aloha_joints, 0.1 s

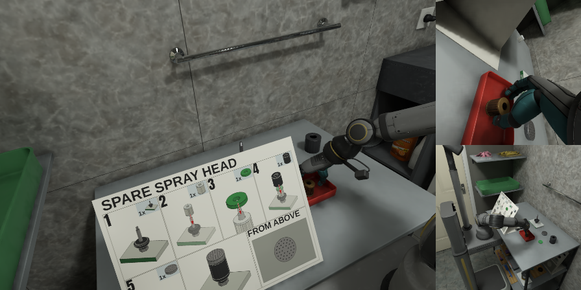R joints 89 59 69 124 -43 23 -61, 432 -76 49, 18 -12 -98, 53 85 -1, 47, tips 12 10 105, 18 69 106, 3 69 105. Torso joints 589. Base. Camera 9 337 575, 79 -28 -55, -39 -91 -10
[1.552, 1.027, 1.212, 2.164, -0.755, 0.409, -1.073, 0.58, 0.012, 0.010, 0.105, 0.018, 0.069, 0.106, 0.003, 0.069, 0.105, 0.589, 0.000, 0.000, 0.000]

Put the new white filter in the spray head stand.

[1.611, 0.963, 1.320, 2.171, -0.677, 0.462, -1.014, 0.63, 0.012, 0.008, 0.105, 0.018, 0.071, 0.105, 0.003, 0.071, 0.105, 0.589, 0.000, 0.000, 0.000]
